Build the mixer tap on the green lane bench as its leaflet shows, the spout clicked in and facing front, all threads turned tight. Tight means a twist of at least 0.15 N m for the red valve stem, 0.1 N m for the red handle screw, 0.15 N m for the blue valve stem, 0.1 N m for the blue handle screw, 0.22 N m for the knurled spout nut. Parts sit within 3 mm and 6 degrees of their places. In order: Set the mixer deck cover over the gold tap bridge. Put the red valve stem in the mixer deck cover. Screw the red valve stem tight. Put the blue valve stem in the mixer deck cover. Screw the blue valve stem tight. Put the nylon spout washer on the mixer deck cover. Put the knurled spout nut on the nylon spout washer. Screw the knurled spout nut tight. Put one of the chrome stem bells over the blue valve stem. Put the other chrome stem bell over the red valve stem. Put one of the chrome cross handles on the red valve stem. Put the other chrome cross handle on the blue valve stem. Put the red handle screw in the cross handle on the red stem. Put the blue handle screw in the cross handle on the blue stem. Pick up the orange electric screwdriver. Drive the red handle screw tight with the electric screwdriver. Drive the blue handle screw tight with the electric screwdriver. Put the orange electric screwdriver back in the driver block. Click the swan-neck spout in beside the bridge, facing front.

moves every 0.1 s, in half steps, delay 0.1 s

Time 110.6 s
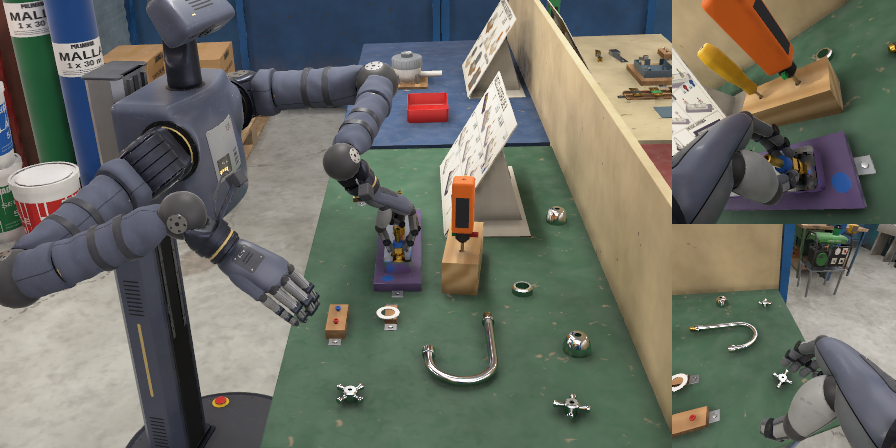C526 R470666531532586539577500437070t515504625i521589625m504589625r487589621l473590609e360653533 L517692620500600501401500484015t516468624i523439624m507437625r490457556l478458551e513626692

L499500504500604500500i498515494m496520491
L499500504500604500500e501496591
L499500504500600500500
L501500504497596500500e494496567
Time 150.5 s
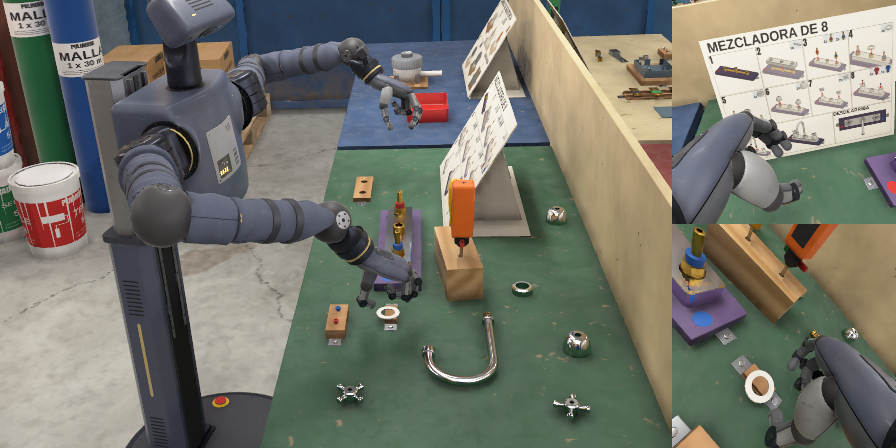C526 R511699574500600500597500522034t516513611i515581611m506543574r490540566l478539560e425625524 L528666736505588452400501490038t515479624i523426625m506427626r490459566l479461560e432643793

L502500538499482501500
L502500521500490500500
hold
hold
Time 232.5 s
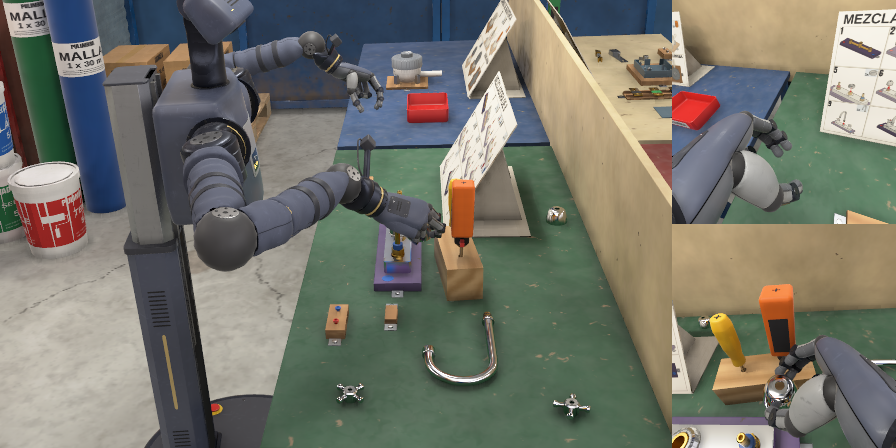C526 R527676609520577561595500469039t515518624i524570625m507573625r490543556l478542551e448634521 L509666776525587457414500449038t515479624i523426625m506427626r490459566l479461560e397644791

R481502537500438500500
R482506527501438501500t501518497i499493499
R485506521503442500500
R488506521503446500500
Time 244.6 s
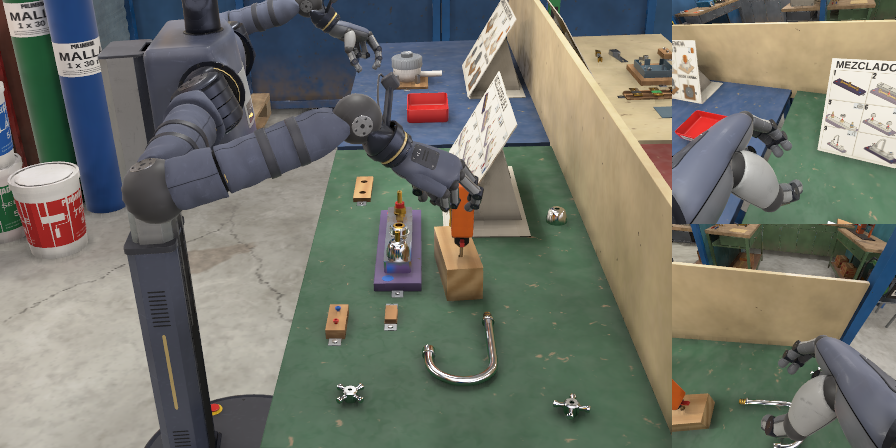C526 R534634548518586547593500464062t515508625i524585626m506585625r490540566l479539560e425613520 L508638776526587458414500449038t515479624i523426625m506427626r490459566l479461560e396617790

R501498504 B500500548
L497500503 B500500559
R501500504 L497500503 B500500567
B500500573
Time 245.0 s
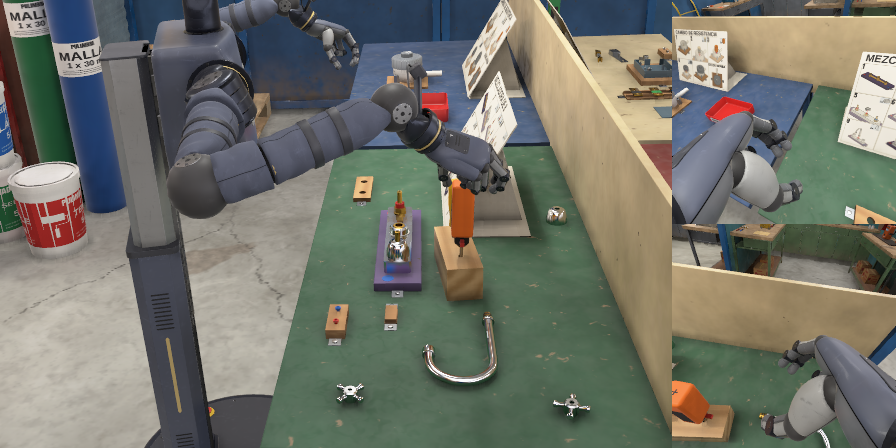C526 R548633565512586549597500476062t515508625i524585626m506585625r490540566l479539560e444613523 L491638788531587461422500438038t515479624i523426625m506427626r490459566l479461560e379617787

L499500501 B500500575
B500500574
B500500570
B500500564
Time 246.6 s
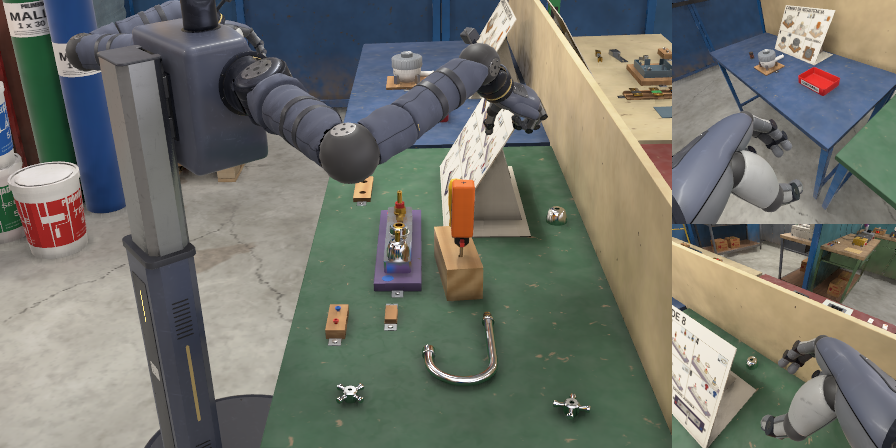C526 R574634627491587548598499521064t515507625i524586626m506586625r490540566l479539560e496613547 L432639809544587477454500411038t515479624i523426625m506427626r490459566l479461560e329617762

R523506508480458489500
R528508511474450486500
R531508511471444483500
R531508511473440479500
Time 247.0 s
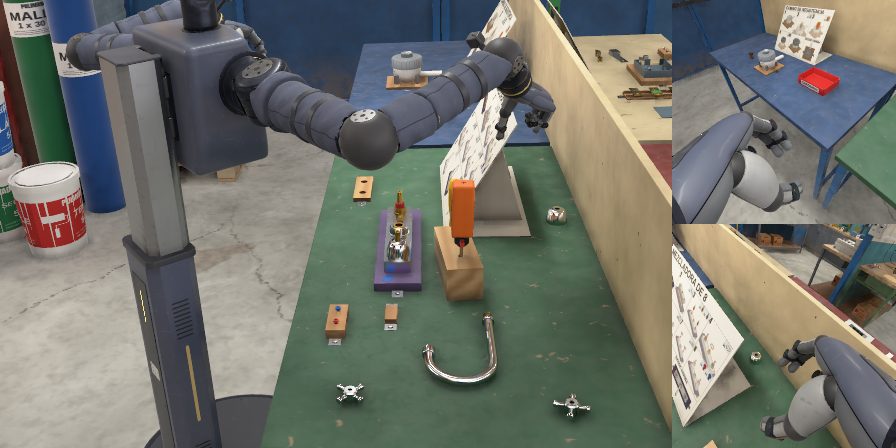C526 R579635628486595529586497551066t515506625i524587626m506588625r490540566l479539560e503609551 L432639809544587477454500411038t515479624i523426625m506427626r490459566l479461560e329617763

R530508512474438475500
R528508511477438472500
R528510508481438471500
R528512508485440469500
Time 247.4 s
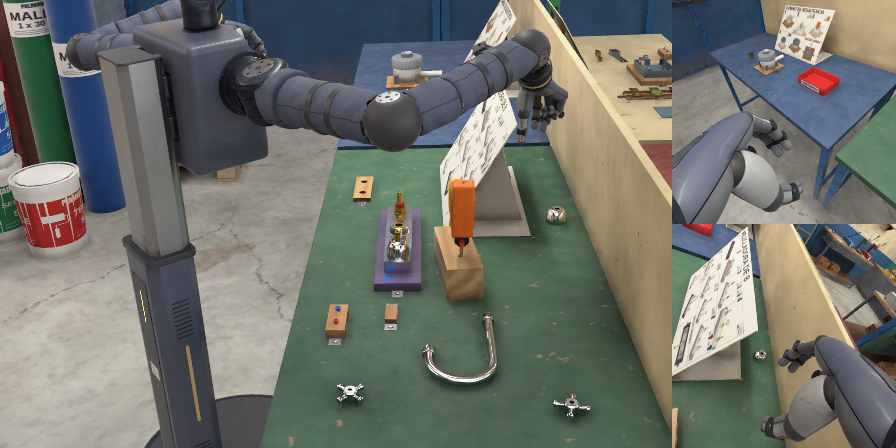C526 R586637630496600506553497584066t515506625i524587626m506588625r490540566l479539560e513605559 L432639809544587477454500411038t515479624i523426625m506427626r490459566l479461560e329617762

R528514508487440468500
R531526511490442468500
R533542515492446468500e523498525
R537566522495454470500e520498525
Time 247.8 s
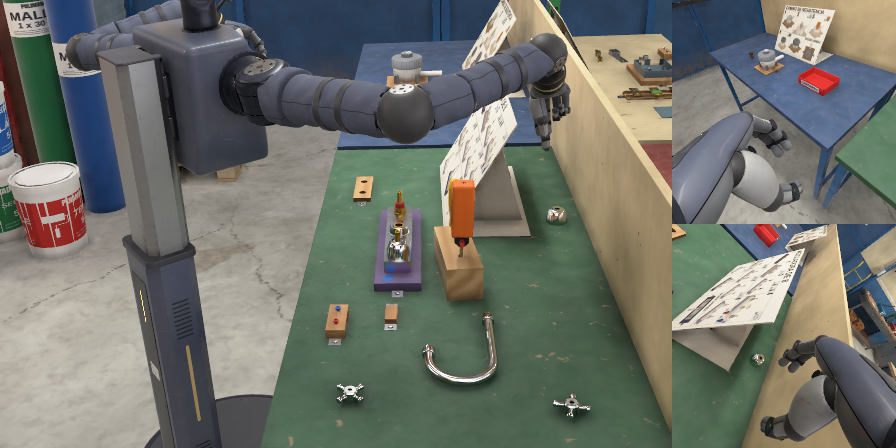C526 R593642632518598500512498599066t515506625i524587626m506588625r490540566l479539560e519604564 L432639809544587477454500411038t515479624i523426625m506427626r490459566l479461560e329617762

R541584529498460473500e527510532
R539598535500470477500e530518538
R534606539501478484500
R526604542501488490500
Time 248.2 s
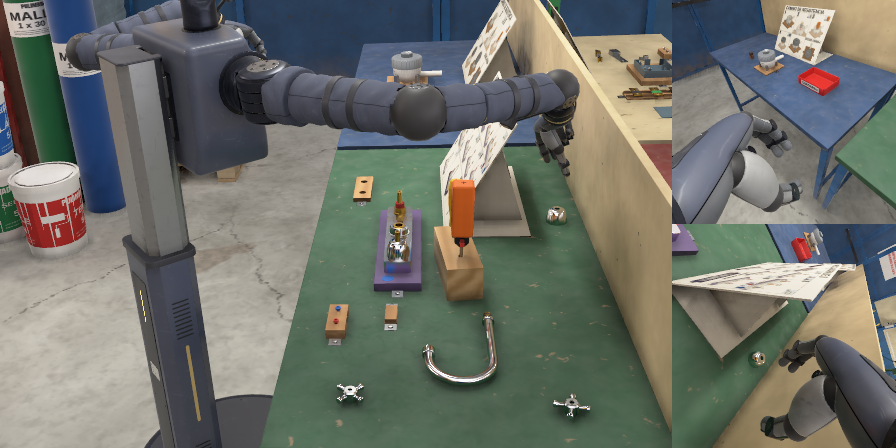C526 R602660639534594505485500599066t515506625i524587626m506588625r490540566l479539560e525605571 L432639809544587477454500411038t515479624i523426625m506427626r490459566l479461560e329617762

R519600546
R516586552
R515570562
R514552572
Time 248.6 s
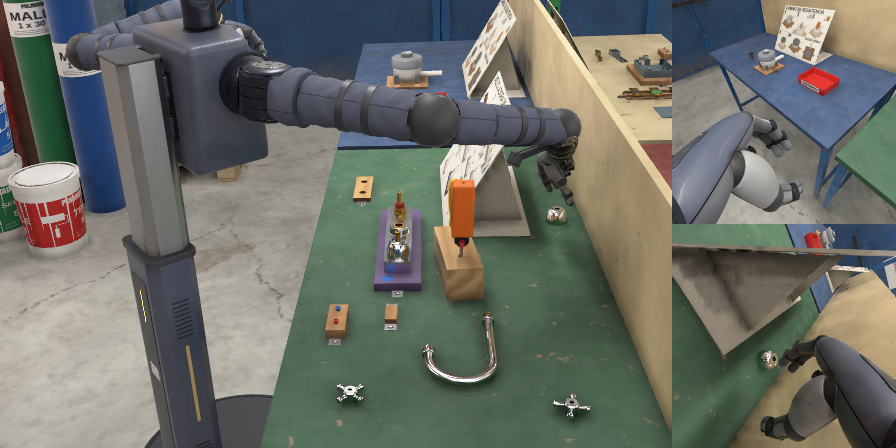C526 R607681649536593507482500598066t515506625i524587626m506588625r490540566l479539560e531613582 L432639809544587477454500411038t515479624i523426625m506427626r490459566l479461560e329616762

R511538575e525516566
R511528569
R509520562
R506516545
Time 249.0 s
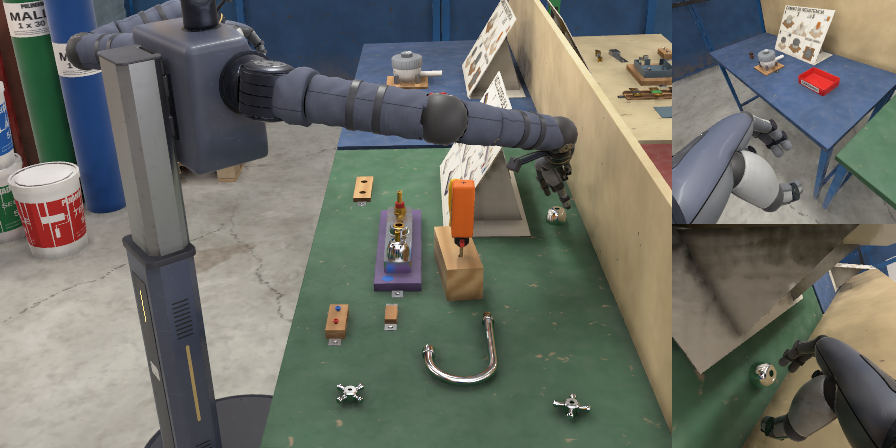C526 R610689665536593507482500598066t515506625i524587626m506588625r490540566l479539560e537617596 L432639809544587477454500411038t515479624i523426625m506427626r490459566l479461560e329616762

R503508528
R503504511
hold
hold
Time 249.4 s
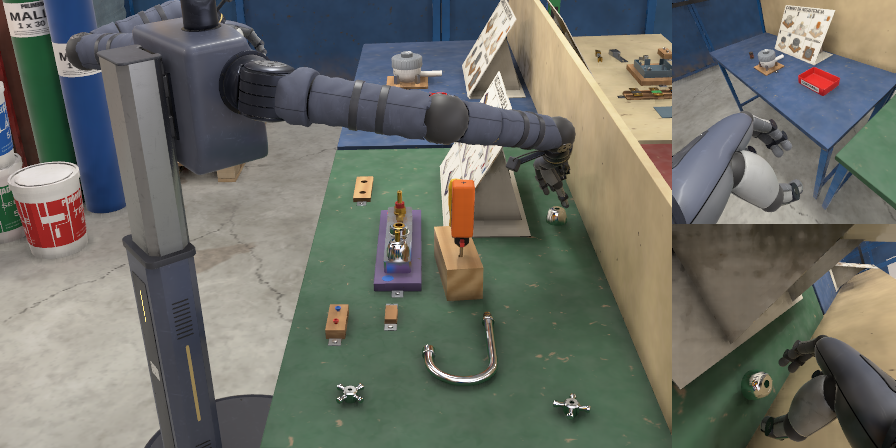C526 R611691670537593507482500598066t515506625i524587626m506588625r490540566l479539560e538619603 L432639809544587477454500411038t515479624i523426625m506427626r490459566l479461560e329616762

hold
R500504503
R500510508
R503522514
R504530518
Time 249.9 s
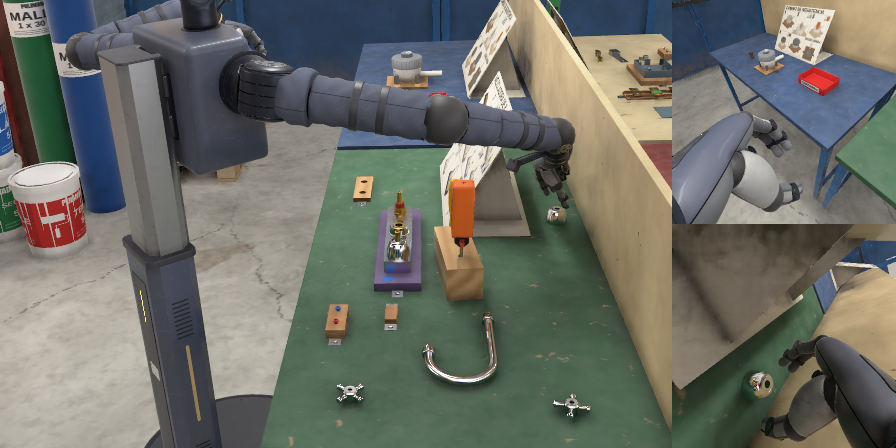C526 R611692671537593507482500598066t515506625i524587626m506588625r490540566l479539560e538620604 L432639809544587477454500411038t515479624i523426625m506427626r490459566l479461560e329616762

R503540517
R502542516
R500538508
R500530503
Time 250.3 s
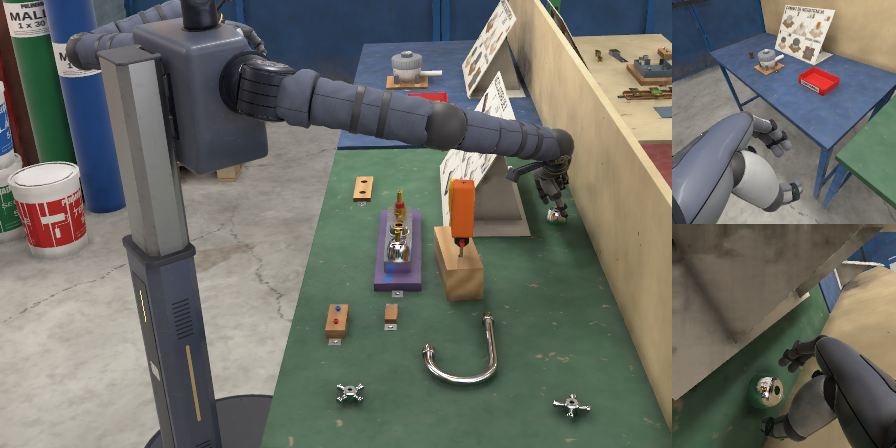C526 R611699674536593507482500598066t515506625i524587626m506588625r490540566l479539560e538626610 L432639809544587477454500411038t515479624i523426625m506427626r490459566l479461560e329616762

R500520500
R501510499
hold
R500502500
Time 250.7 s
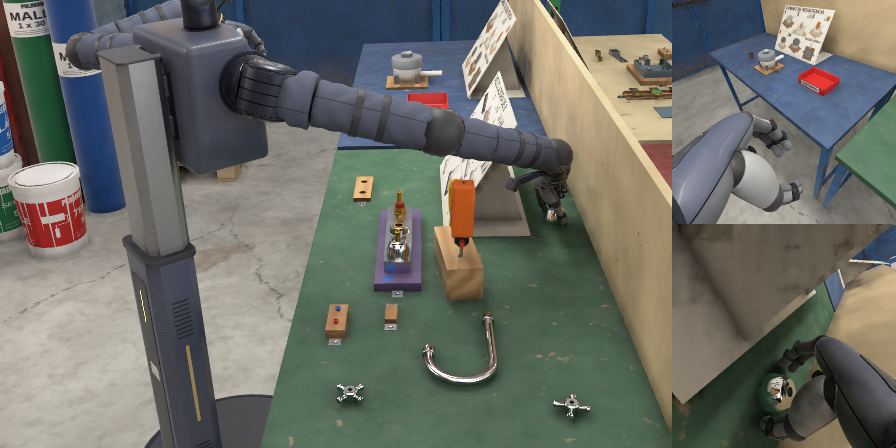C526 R612704674537593507482500598066t515506625i524587626m506588625r490540566l479539560e538629613 L432639809544587477454500411038t515479624i523426625m506427626r490459566l479461560e329616762

hold
hold
hold
R500500497t500504500i500497500m500496500
Rt500512500i500489500m500488500
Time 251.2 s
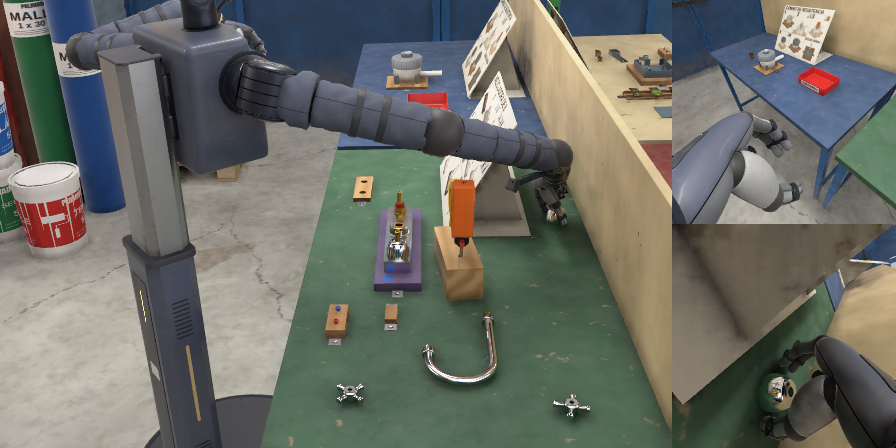C526 R612704675537593507482500598066t515506625i524587626m506588625r490540566l479539560e538629613 L432639809544587477454500411038t515479624i523426625m506427626r490459566l479461560e329616762

Ri500489500m500488500
Rt500511500i500488500m500488500
Rt500503500i500494500m500495500
Rt500498500i500499500m501500500
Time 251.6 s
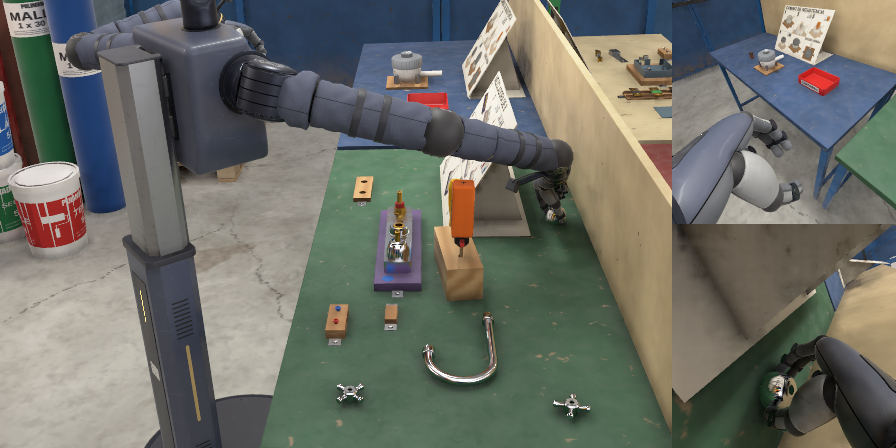C526 R612704674537593507482500598042t515518625i524575626m506574626r490540566l479539560e538629613 L432639809544587477454500411038t515479624i523426625m506427626r490459566l479461560e329616762

Rt501505499i499497499m500498499r500500499l500500499
Rt501513497i499495498m500495498r500500497l500500497
Rt501517497i499492499m500493498
R500492500m500493498r500500497
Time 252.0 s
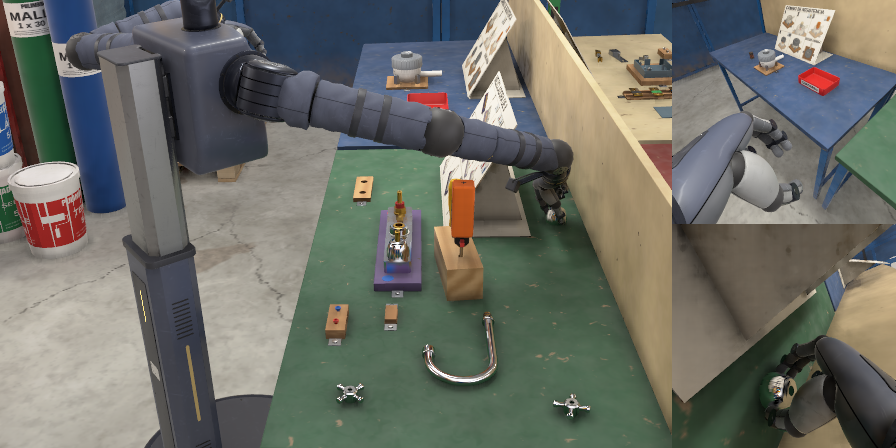C526 R612704674537593507482500598040t515519624i524574625m506573625r490540564l479539558e538629613 L432639809544587477454500411038t515479624i523426625m506427626r490459566l479461560e329616762

R500482500t501516497i499490499m500491498r500500497l501501497
R500470500t501516497e505474486
R500462500i499490498r500500497
R499466499t502517497r500500497l500500498
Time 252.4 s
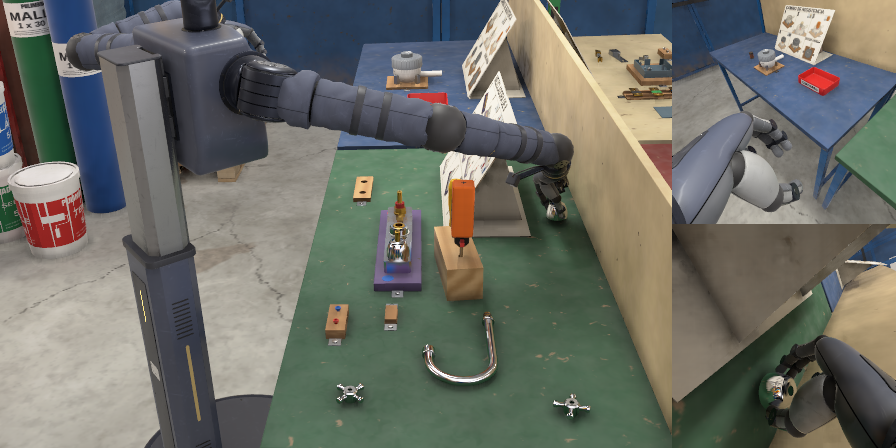C526 R612700674537593507482500598039t515519624i524573626m506573625r490540561l479540555e538627611 L432639809544587477454500411038t515479624i523426625m506427626r490459566l479461560e329616762

R497476500
R500488500r500501498l500500498
hold
hold
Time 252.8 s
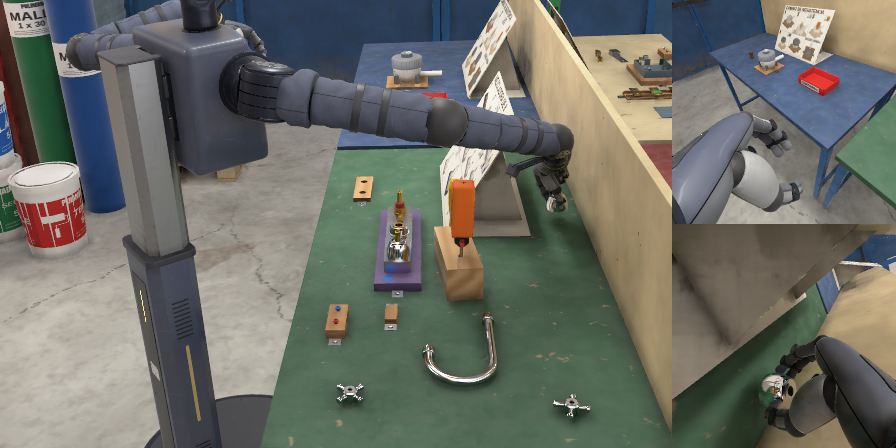C526 R612696674537593507482500598039t515519624i524573626m506572625r491540558l479540552e539623609 L432639809544587477454500411038t515479624i523426625m506427626r490459566l479461560e329617763

Rr499501499l500501499
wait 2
R498494490r500501499l500501499
R495484479
R494470460
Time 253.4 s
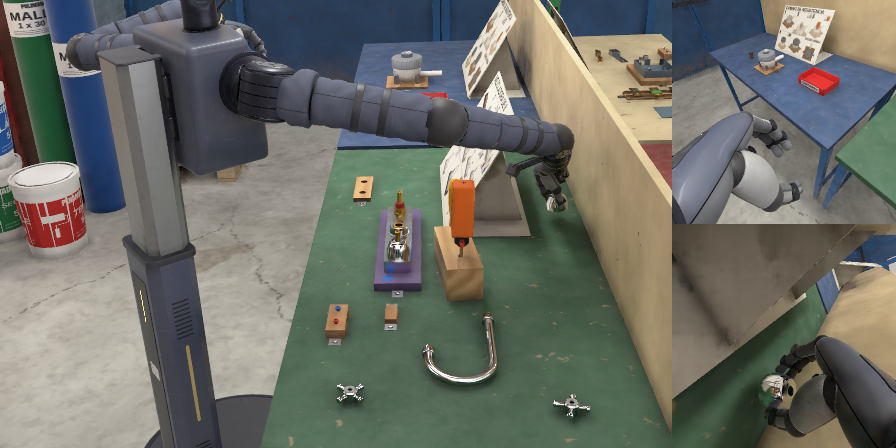C526 R611695674537593507482500598039t515519624i524573626m506572625r490542557l478541551e539623608 L432639809544587477454500411038t515479624i523426625m506427626r490459566l479461560e329617763

R489460442500498500500
R485452424
R482442413
R479432410e472460414
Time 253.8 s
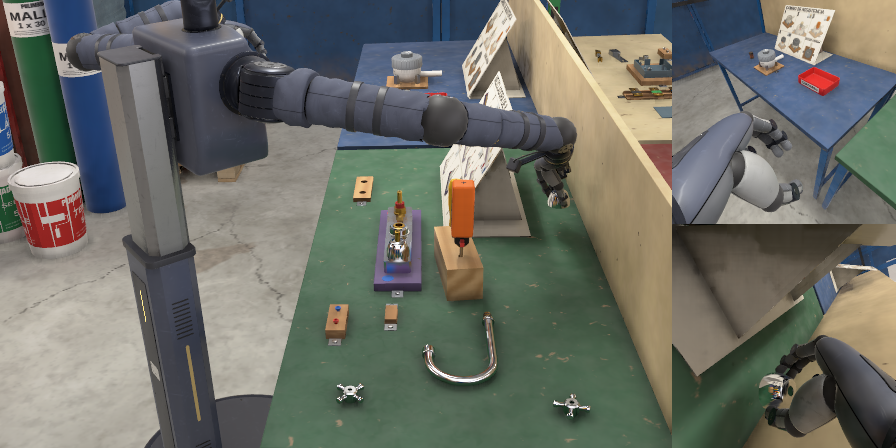C526 R609687662537593507481500598039t515519624i524573626m506572625r490542556l478542551e536618595 L432639809544587477454500411038t515479624i523426625m506427626r490459566l479461560e329617763

R478422414e466456420
R475406428
R472392440
R470384454
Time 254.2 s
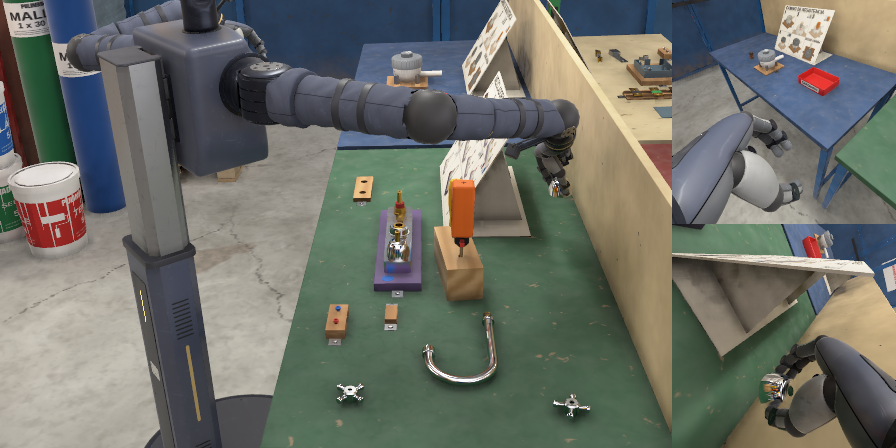C526 R604671644537593507481500598039t515519624i524573626m506572625r490542556l478542551e529609577 L432638809544587477454500411038t515479624i523426625m506427626r490459566l479461560e329617763

R464382465
R456384479
R446394489499496501500
R428416502499490501500
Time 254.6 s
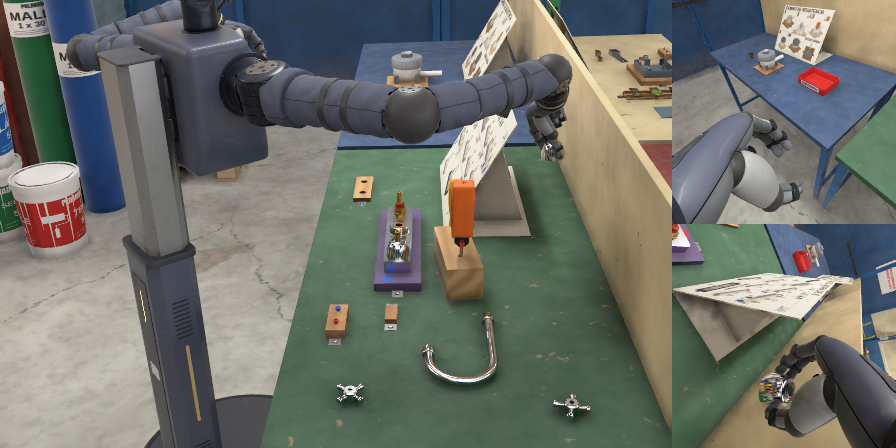C526 R596646636537593507481500598039t515519624i524573626m506572625r490542556l478542551e521605567 L432639809544587477454500411038t515479624i523426625m506427626r490459566l479461560e329617763

R411442514500486500500
R393470524500480500500
R380492531500474503500
R379508538500472503500
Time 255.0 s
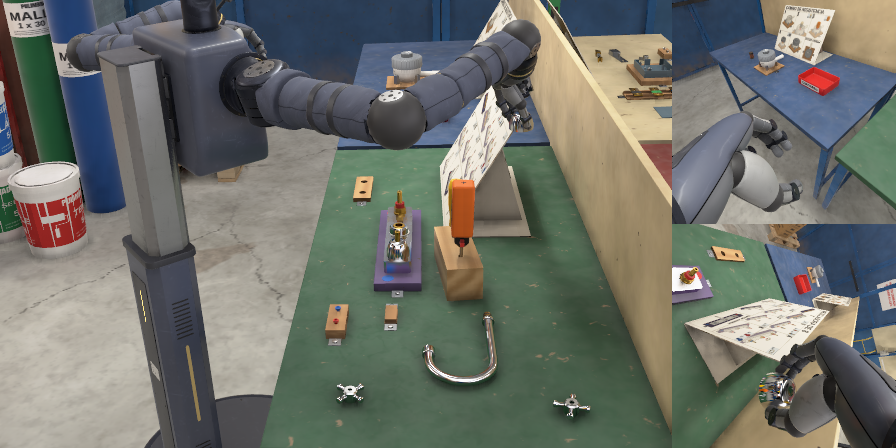C526 R578633639537592511471500596039t515519624i524573626m506572625r490542556l478542551e514605560 L432639809544587477454500411038t515479624i523426625m506427626r490459566l479461560e329617763

R382520544500472503500
R389536551501472501500
R398548559501472501500
R403562565500472503500t500517496r500501499
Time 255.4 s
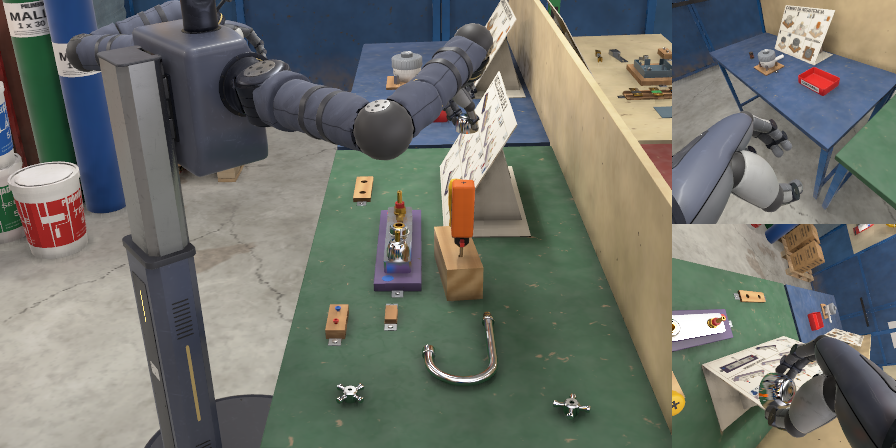C526 R552637648534592518452500588039t515519624i524573625m506572625r490542556l478542551e509607555 L432639809544587477454500411038t515479624i523426625m506427626r490459566l479461560e329617763

R409570568499472501500e524494524
R419576563501476501500e529492528
R430578555501482501500e530496532
R444584540501488501500e529504531
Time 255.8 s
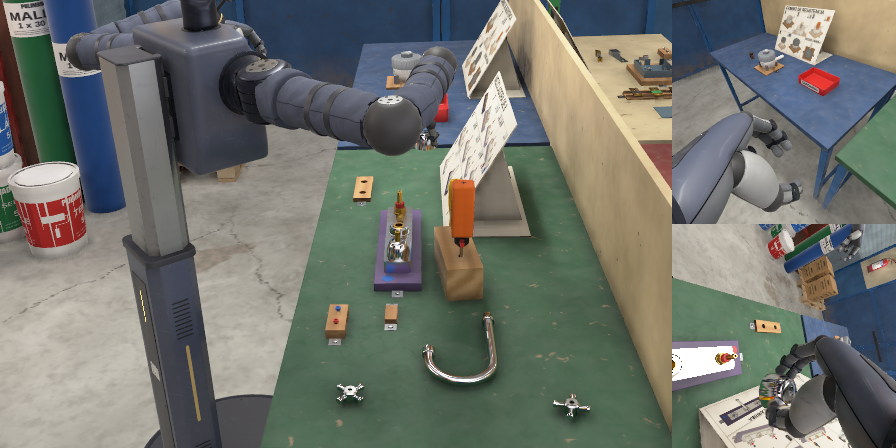C526 R533651663529593523436501577039t514519624i524573625m506572625r490543556l478542551e514606559 L432638809544587477454500411038t515479624i523426625m506427626r490459566l479461560e329616762

R458586529e524510529
R471582522500496500500e523510525
R476572516e520510522
R485552510e513508515
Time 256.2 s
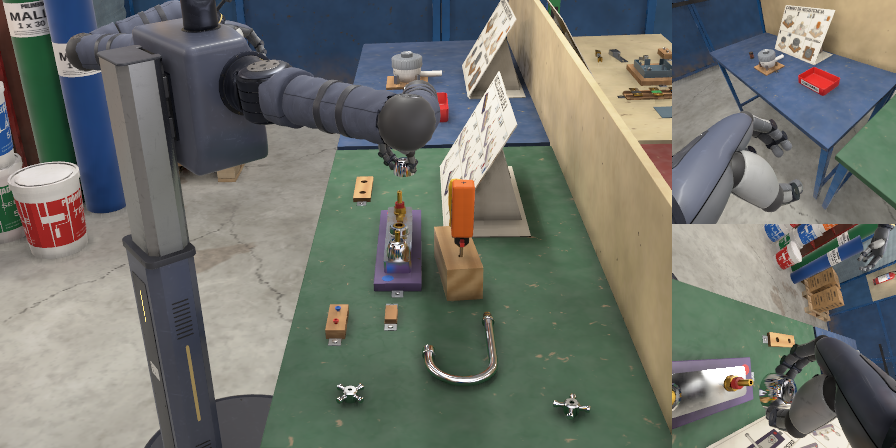C526 R523669670527593525432500573039t514519624i524573625m506572625r490543555l478542551e520608566 L432639809544587477454500411038t515479624i523426625m506427626r490459566l479461560e329617762

R490532504t502517497e509504508
R496514501
hold
hold
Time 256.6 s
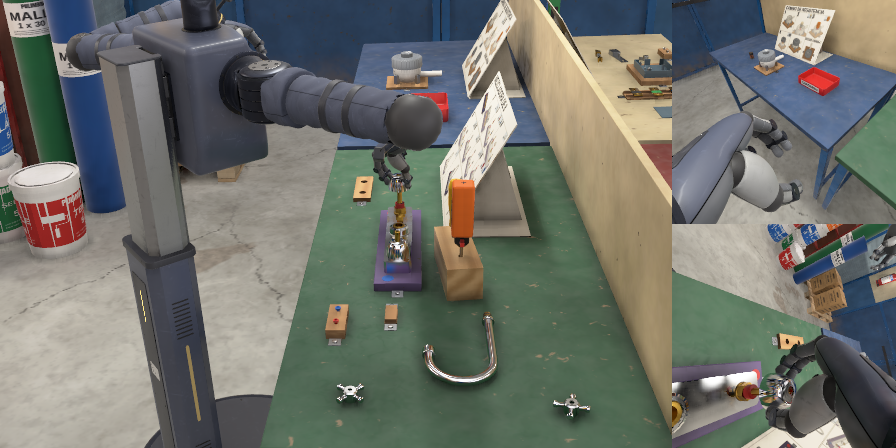C526 R521678671527593525432500573039t515519624i524573625m506572625r490543555l478542551e522609568 L432639809544587477454500411038t515479624i523426625m506427626r490459566l479461560e329616763

R500506500
R500514500t502515498i499492499m500494499
R500526500503502500500t502512498i499494499m500495499
R500536500
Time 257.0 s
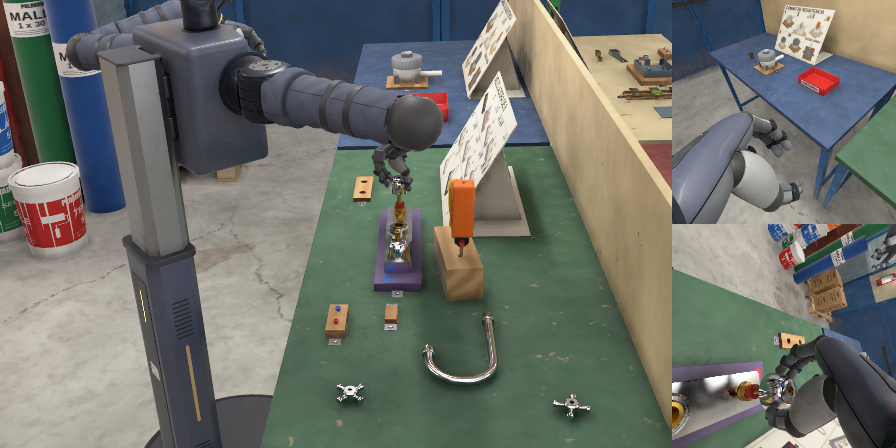C526 R521680672527593525432500573039t515519624i524573626m506572625r490543555l478542551e523609569 L432639809544587477454500411038t515479624i523426625m506427626r490459566l479461560e329616763

R500536500500500500500
R500528500
R500518500
R500510500
